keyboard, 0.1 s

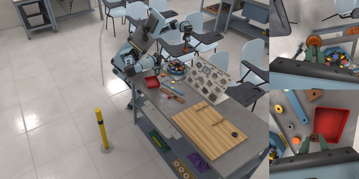R 173 1297 1651, 0 100 -1, -86 0 -52, 31. L 523 1209 2034, 0 100 -1, 13 -1 -99, 12. Base. Camera 1395, -3 67 74, 100 4 0

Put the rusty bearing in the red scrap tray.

R> a13 f1 s9 x11 L> x12
